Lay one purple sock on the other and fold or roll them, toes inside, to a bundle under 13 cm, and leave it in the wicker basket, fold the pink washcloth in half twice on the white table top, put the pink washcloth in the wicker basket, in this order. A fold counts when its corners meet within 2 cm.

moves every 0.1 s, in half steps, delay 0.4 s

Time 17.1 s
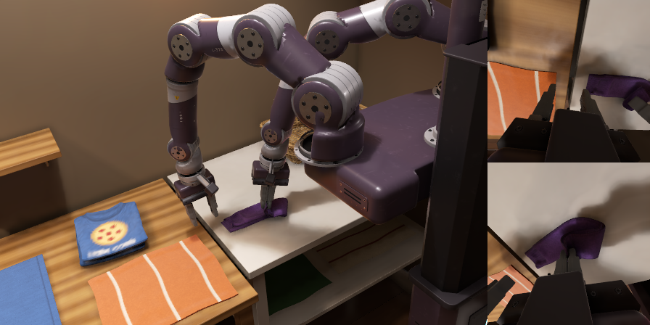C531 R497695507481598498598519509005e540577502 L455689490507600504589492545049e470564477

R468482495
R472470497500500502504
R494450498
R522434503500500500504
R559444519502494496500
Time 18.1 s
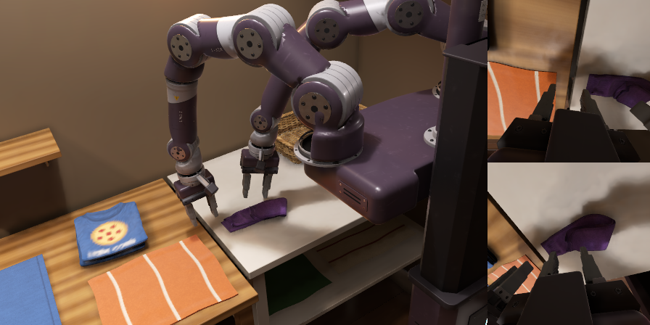C531 R493684508481598497597519515044e541568501 L455689490507600504589492545049e470564477

R641496559507478484500 L528504509
R640502557507478484503 L553510522
R626506550505480486500 L565512531500498500500
R602508541500484490500 L563510531
R563504525 L541506518
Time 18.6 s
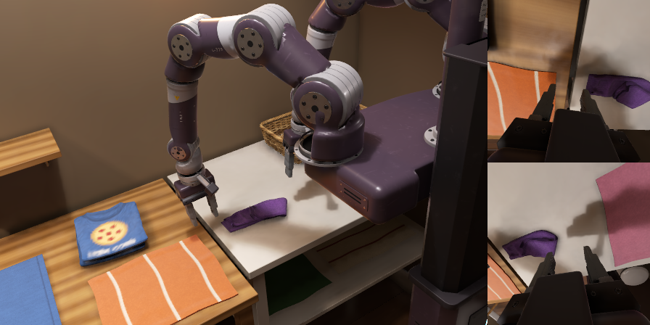C531 R526679523491600498593509535057e554556513 L456689490507600504589492545049e470565477

hold
R506500498
L500498498
hold
hold
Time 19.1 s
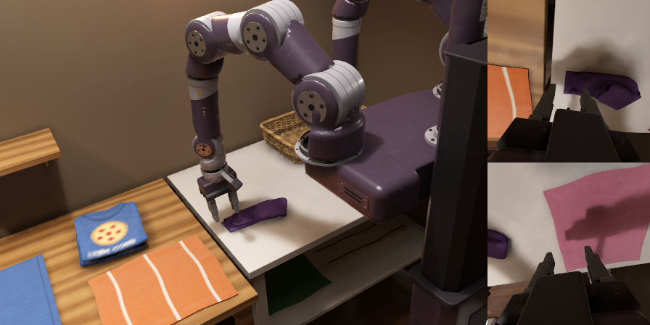C531 R554680535500600499587501549060e564553526 L469692497507600503588493546049e478566484

R506498500 L504498500
R506500500 L504498500
hold
L502498500
hold
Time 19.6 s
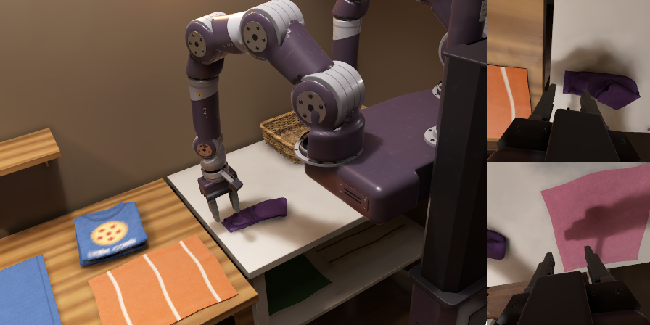C531 R554680534500600500587500549060e564553526 L469692497507600503588492546049e478566484

hold
L502504498
L502512498500498500500
L504522498
L504530498
L504534498500498502500
